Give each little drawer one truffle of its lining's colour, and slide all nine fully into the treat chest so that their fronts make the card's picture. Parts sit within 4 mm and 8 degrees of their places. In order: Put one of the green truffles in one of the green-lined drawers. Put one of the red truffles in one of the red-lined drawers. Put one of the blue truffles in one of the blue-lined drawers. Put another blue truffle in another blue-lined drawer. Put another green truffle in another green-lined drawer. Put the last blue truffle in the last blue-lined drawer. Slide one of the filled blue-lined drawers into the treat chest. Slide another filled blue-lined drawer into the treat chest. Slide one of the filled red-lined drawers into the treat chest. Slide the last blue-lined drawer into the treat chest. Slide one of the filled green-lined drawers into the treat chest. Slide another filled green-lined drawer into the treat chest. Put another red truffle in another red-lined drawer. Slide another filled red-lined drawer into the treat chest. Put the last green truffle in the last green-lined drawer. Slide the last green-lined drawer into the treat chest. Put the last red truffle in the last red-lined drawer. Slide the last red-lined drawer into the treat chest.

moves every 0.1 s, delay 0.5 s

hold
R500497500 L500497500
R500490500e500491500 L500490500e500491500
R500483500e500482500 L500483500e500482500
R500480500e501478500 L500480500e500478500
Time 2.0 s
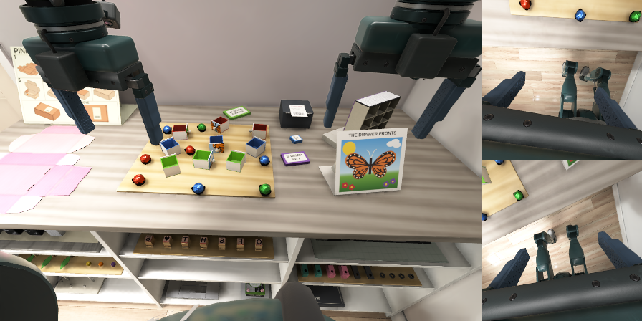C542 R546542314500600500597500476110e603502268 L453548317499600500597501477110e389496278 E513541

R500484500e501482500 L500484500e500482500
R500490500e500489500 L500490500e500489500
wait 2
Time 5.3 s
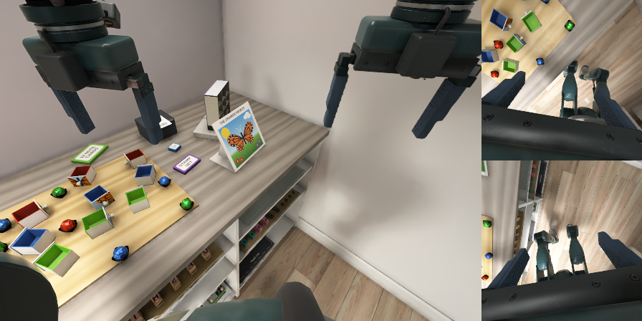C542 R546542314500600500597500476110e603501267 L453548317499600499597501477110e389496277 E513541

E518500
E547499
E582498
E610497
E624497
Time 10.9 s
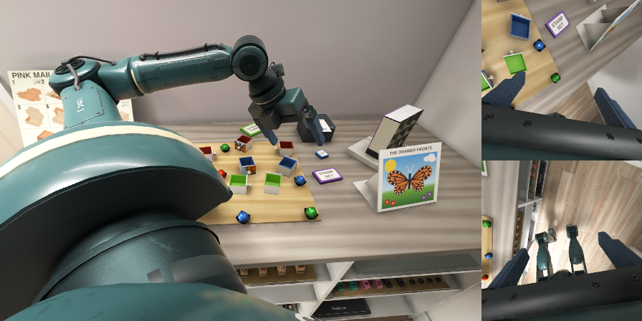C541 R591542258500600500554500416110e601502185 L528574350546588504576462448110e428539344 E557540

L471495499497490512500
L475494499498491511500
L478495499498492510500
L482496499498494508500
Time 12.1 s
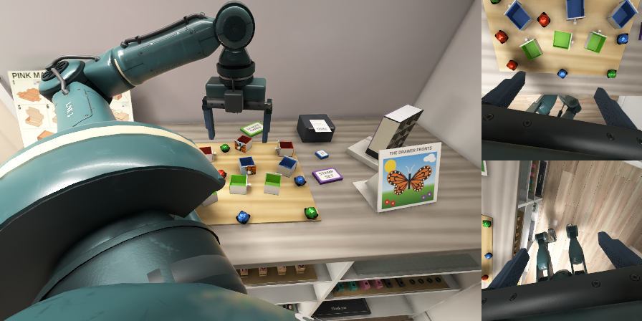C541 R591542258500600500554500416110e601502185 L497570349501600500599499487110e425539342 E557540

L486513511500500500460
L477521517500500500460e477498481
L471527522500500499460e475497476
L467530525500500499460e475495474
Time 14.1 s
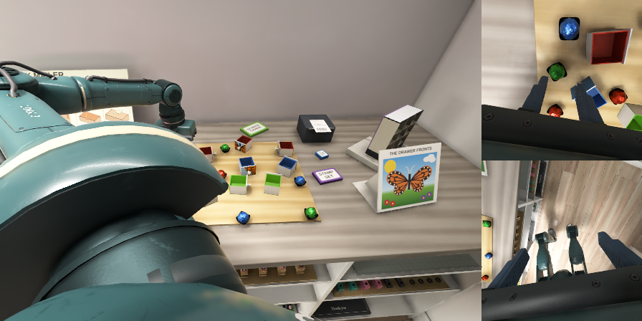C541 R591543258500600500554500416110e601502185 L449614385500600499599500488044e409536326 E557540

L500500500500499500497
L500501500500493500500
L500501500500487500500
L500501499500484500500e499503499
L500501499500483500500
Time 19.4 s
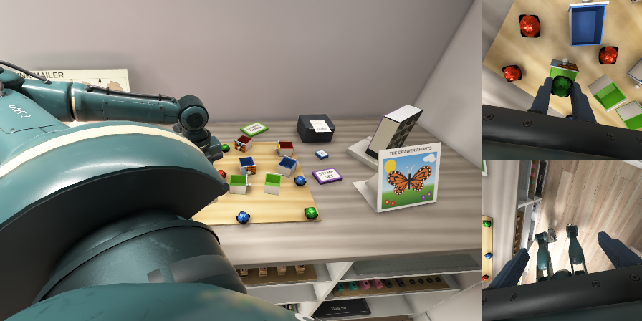C541 R591542258500600500554500416110e601502185 L473611352500600500587499549029e407534323 E557540

L502514500
L501513500500499500500
L500508501
L500504500500500500506
L500501500
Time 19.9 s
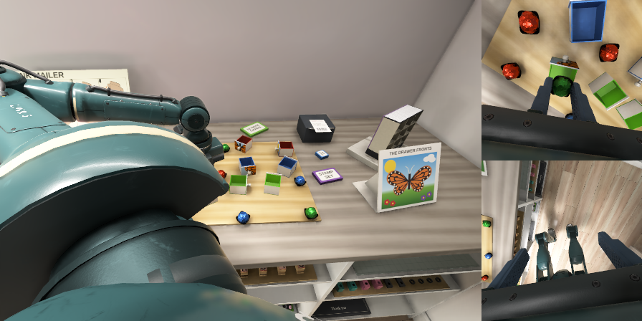C541 R591542258500600500554500416110e601502185 L474612352501600500587499549029e408534324 E557540

hold
hold
L500500500500500500506
hold
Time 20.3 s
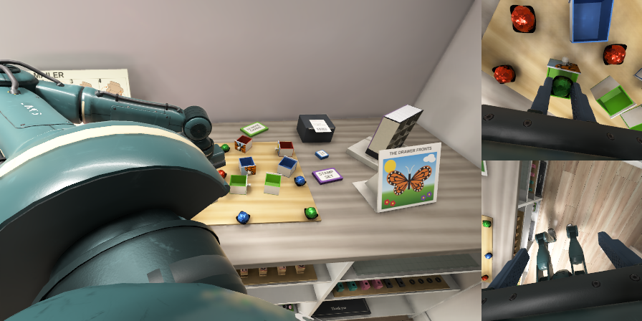C541 R591542258500600500554500416110e601502185 L474617352500600500587500550029e409534326 E557540

hold
hold
L495494496500495500500
L489489492500490500500
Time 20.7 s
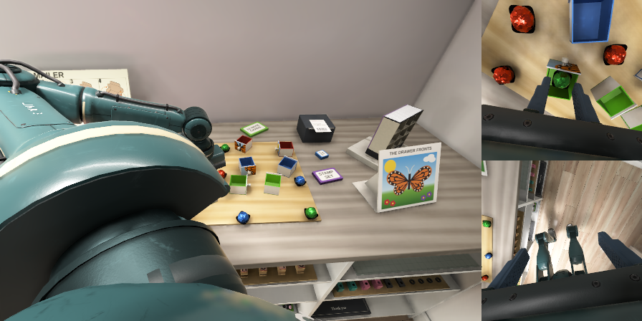C541 R591542258500600500554500416110e601502185 L474617352501600500587500550039e409534326 E557540

L480490484500485500500
L473496477500483500500e482491465
L469500474500481500500e481490459
L469500475500481500500e484489458
L474500479500484500500e489490464
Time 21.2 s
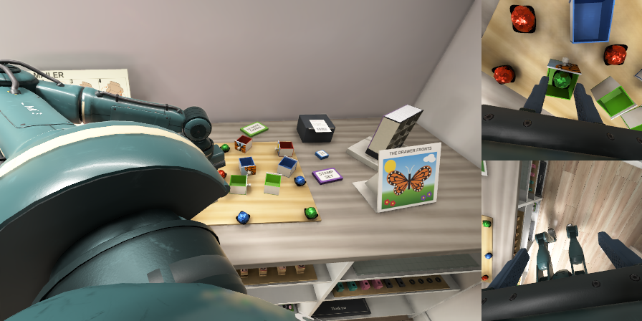C541 R591543258500600500554500416110e601502185 L473615351500600500584500554041e407533322 E557540

L480500483499488500500e493493471
L489500491499493500500
L496500497
hold
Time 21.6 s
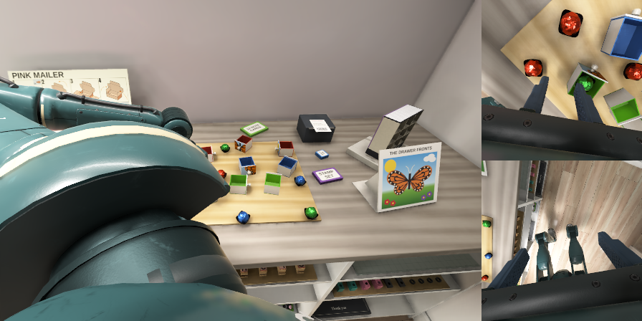C541 R591542258500600500554500416110e601502185 L462614342501600500569499573041e400529307 E557540

hold
L500510500500502501500
L499519500
L500522501500502500500
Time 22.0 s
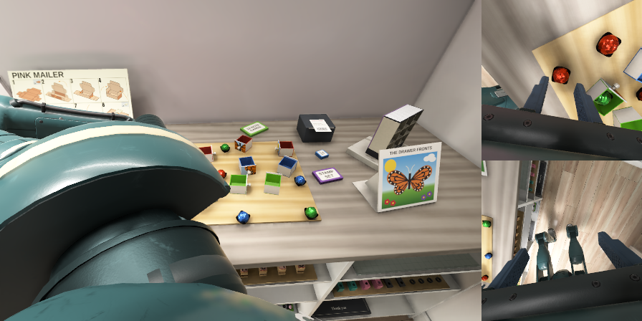C541 R591542258500600500554500416110e600502185 L455613337501600500557500582041e398526299 E557540

L500519501
L500513500
hold
L500501500
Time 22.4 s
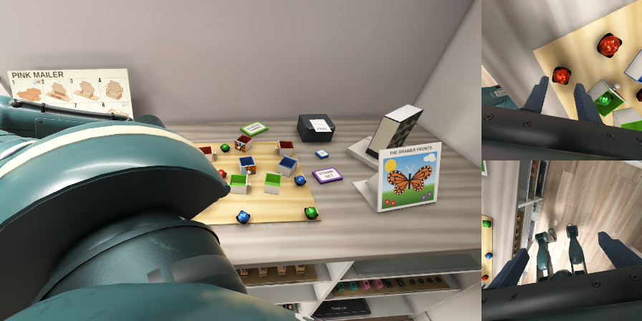C541 R591542258500600500554500416110e600502185 L455616336500600500558500581041e398527302 E557540

hold
L500500500500500500497
hold
L500500500500500500497
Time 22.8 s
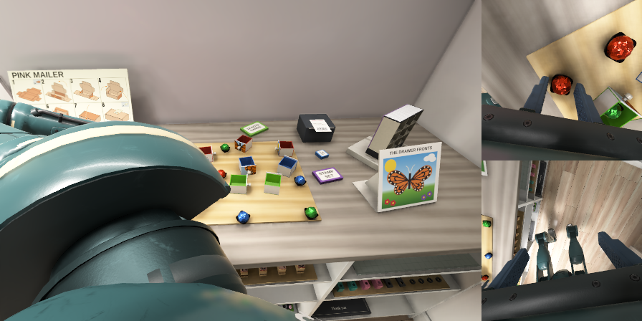C541 R591542258500600500554500416110e600502185 L455623337500600500559500581041e399528305 E557540

L500500500500500500497
L500500500500500500497
L500500500500500500497
L500500500500500500497
L500500500500500500497
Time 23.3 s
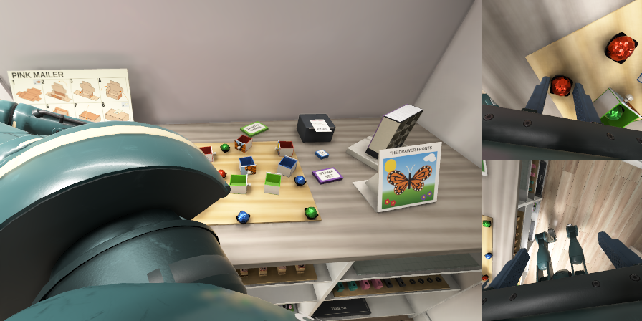C541 R591542258500600500554500416110e600502185 L455623337500600500559500581037e399528305 E557540

L500500500500500500497
hold
L500500500500500500497
L500500500500500500497
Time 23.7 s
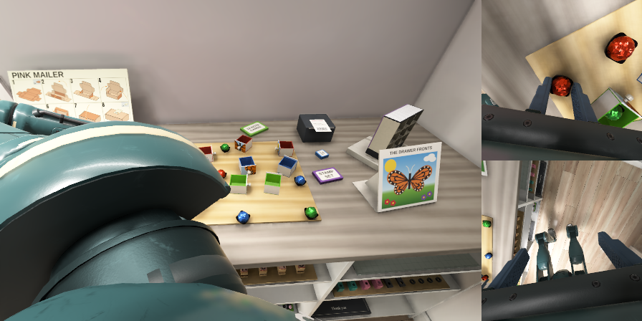C541 R591542258500600500554500416110e600502185 L455623337500600500559500581031e399528305 E557540

L500500500500500500497
L500500500500500500497
hold
L500495500500499500497
L500486501500497500500e497499491
L502479509500493500500e497501493
L505477523500489500500
L507480536500485500500
L508486544500483500500
L509491548500483500500
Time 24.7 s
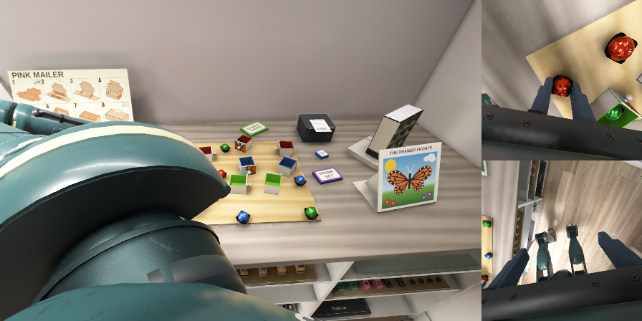C541 R591542258500600500554500416110e600502185 L455621337500600500558500581029e399528303 E557540

L509494550500483500500
L509495550500483500500e515512532
L509497549501483500500e517513531
L510498549501483500500
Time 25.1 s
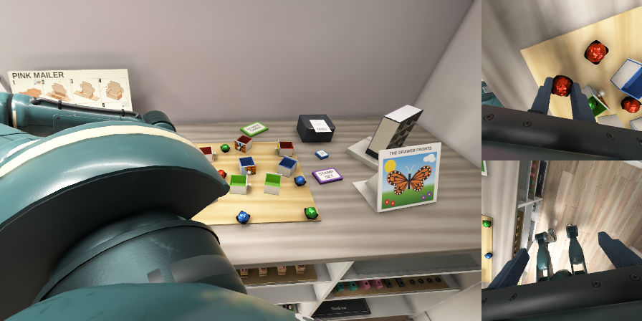C541 R591542258500600500554500416110e601502185 L457613347500600500543500590029e400530309 E557540

L509499550501483500500
L509500549500483500500
L508501546500484500500
L507500539501486500500
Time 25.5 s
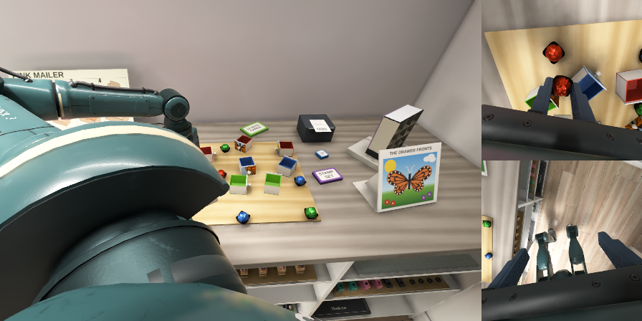C541 R591542258500600500554500416110e601502185 L460610368500600499520501598029e407535323 E557540

L505500529501490500500
L503500518501494500500
hold
hold
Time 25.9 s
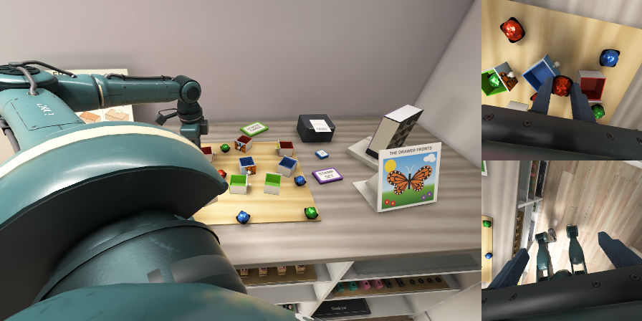C541 R591542258500600500554500416110e601502185 L464610388500600499495501600029e417538335 E557540

hold
hold
L500507500
L501513499500499500500
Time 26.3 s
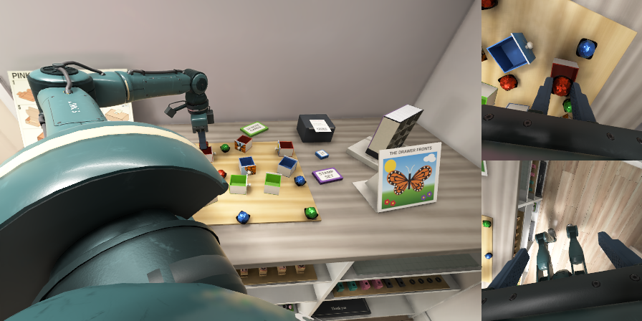C541 R591542258500600500554500416110e600502185 L466610399500600500482500598029e422540340 E557540

L501516499
L500514499
L500509500
L500504500500500500506
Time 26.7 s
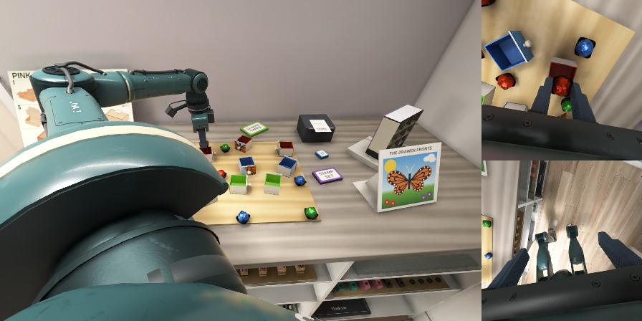C541 R591542258500600500554500416110e601502185 L466610399500600500482500598029e422540340 E557540

hold
hold
L500500500
L500500500500500500505
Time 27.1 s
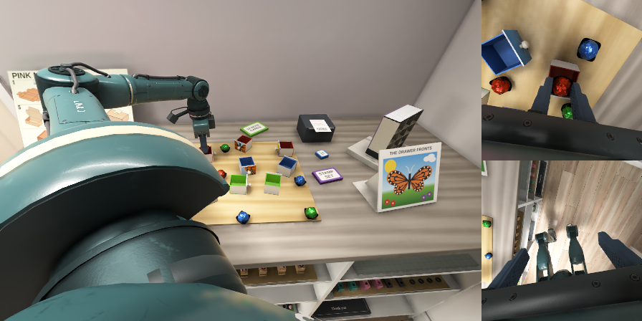C541 R591542258500600500554500416110e601502185 L466616399500600500481500598029e423540341 E557540

hold
hold
hold
L495493502500503500503
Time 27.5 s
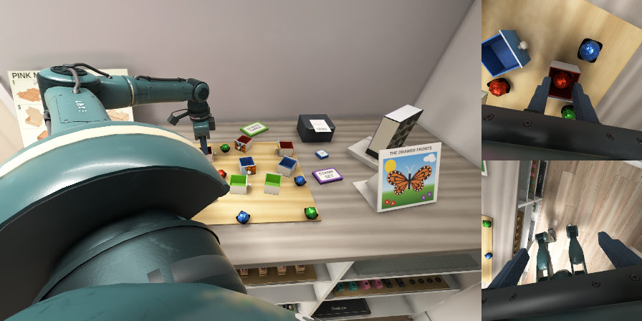C541 R591542258500600500554500416110e601502185 L466617399500600500481500598035e423540341 E557540

L488488504500505500500
L475490508500505500500
L466496511500505500500
L467500511500504500500
L476501508
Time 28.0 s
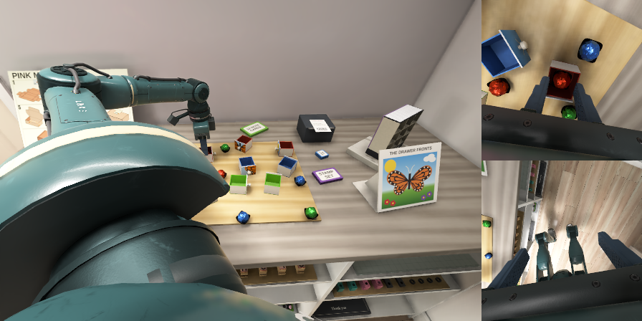C541 R591542258500600500554500416110e601502185 L466617399500600500482500598043e423540341 E557540

L488501504500501500500
hold
L500500500
hold
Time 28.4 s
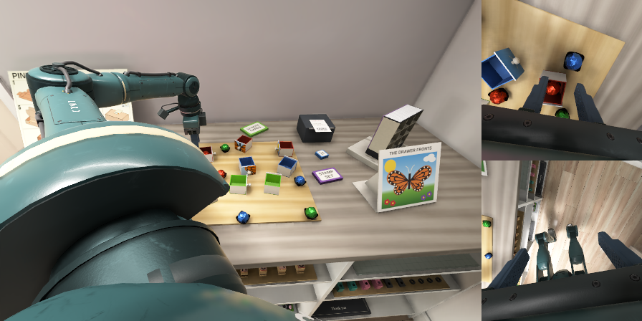C541 R591542258500600500554500416110e601502185 L456613402500600500489500599043e420539338 E557540

L500501500
L500509500500499500500
L500518500500498500500
L500522500
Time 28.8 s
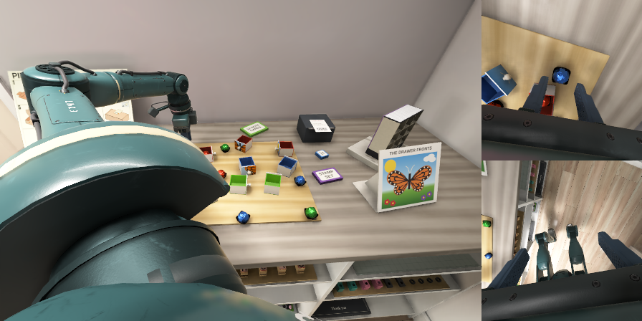C541 R591542258500600500554500416110e601502185 L451614404500600500491500600043e420539338 E557540

L500520500500499500500
L501513500
L500506499
hold
hold
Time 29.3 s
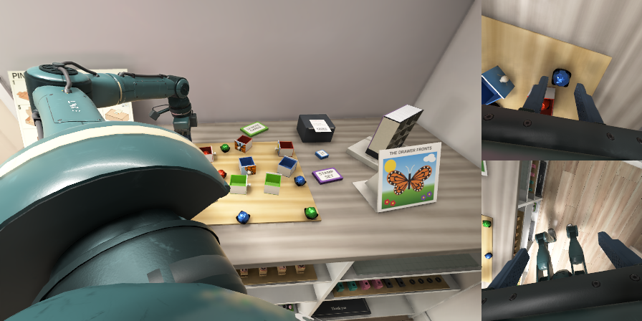C541 R591542258500600500554500416110e601502185 L451618404500600500489500599043e421539339 E557540

hold
L500500501500500500497
hold
L500500500500500500497
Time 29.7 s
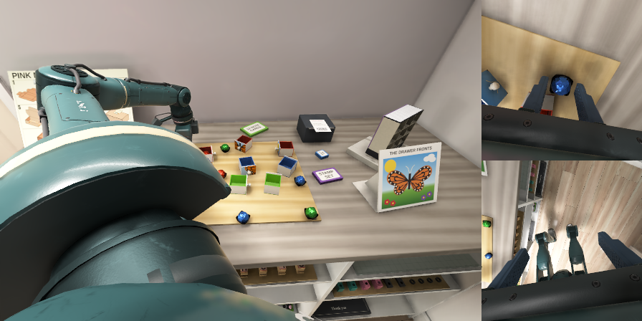C541 R591542258500600500554500416110e601502185 L451623404500600500489500599043e422540340 E557540

L500500500500500500497
L500500500
L500500500500500500497
hold
L500500500500500500497
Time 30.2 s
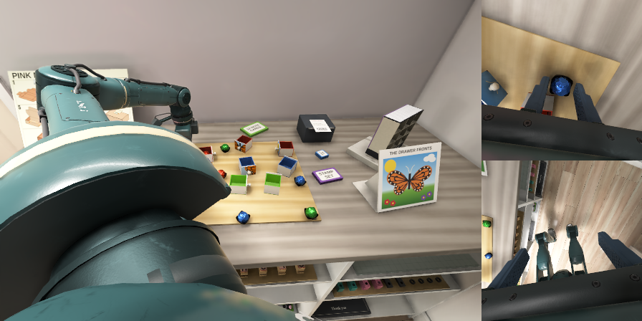C541 R591542258500600500554500416110e601502185 L451623404500600500488500599039e422540340 E557540

hold
L500500500500500500497
hold
L500500500500500500497
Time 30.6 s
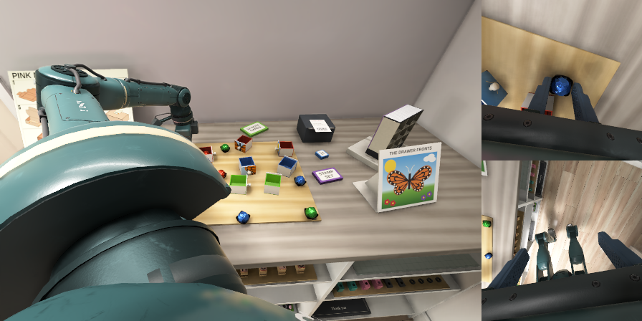C541 R591542258500600500554500416110e601502185 L451623404500600500488500599034e422540340 E557540

L500500500500500500497
L500500500500500500497
L500500500500500500497
hold
L500500500500500500497
L500494500500501500500
L500484500500504500500
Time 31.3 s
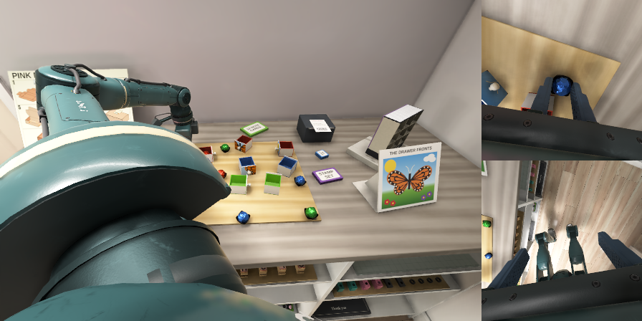C541 R591542258500600500554500416110e601502185 L451623404500600500488500599029e422540340 E557540

L503474499500508500500e493500495
L507469497500512500500e493501494
L514474494500516500500
L519485492500518500500
L524494491500519500500
L525499491500519500500
L525500491500519500500
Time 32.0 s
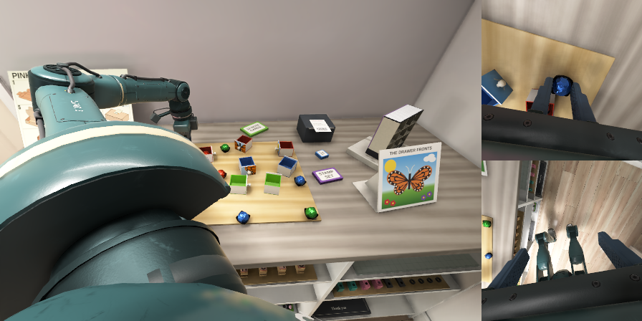C541 R591542258500600500554500416110e601502185 L452616404500600500496500600029e420540338 E557540

L525501491500518500500
L525501490500518500500
L525501490500519500500
L525500490500519500500
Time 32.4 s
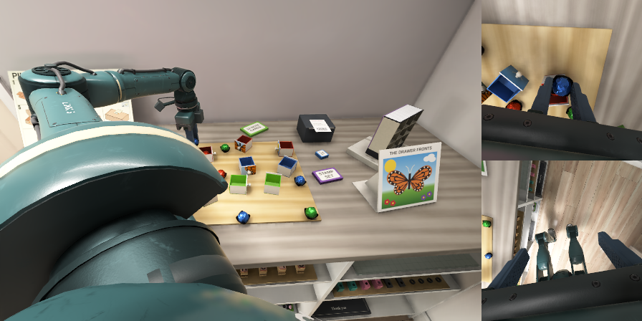C541 R591542258500600500554500416110e601502185 L460610400500600500522500598029e420540338 E557540

L525500491500519500500
L525500491500519500500
L525500491500518500500
L526500490500518500500
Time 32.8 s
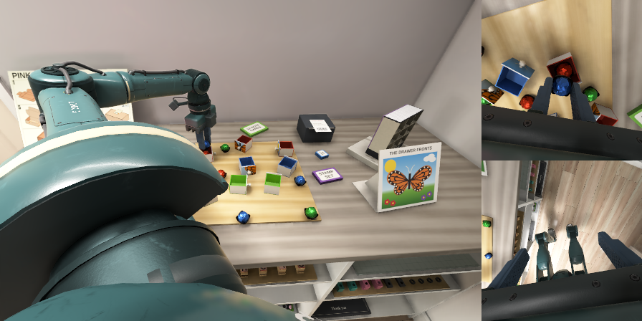C541 R591542258500600500554500416110e600502185 L470610396500600500547500588029e423540340 E557540

L525501490500519500500
L525501490500519500500
L525500491499518500500
L525500491499518500500
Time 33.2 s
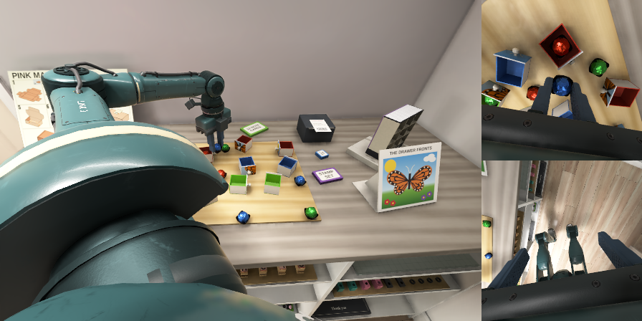C541 R591542258500600500554500416110e600502185 L481610392500600500570500572029e426541343 E557540

L525500491500519500500
L523500491501518500500
L520500492500515500500
L514501494500510500500
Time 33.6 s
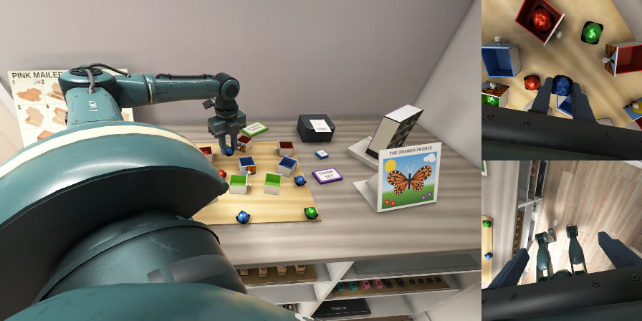C541 R591542258500600500554500416110e601502185 L491610388500600500586500551029e431543346 E557540

hold
L502500499
hold
hold
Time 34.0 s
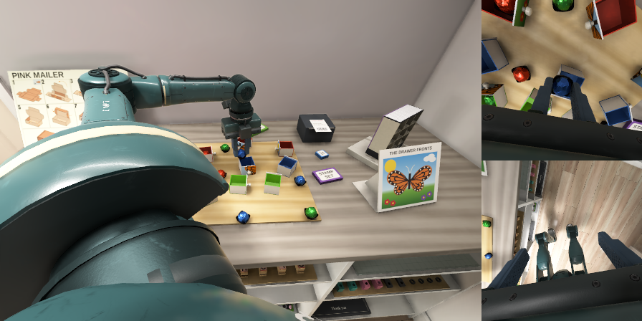C541 R591542258500600500554500416110e600502185 L501610385500600500596500527029e437544349 E557540

L500506500
L500512499
L499515499
L499514500
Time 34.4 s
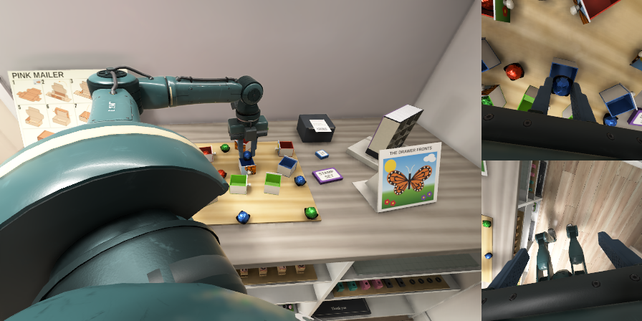C541 R591542258500600500554500416110e601502185 L504610383500600500598500521029e438544350 E557540

L500509500
L500504500500501500506
L500501500
hold
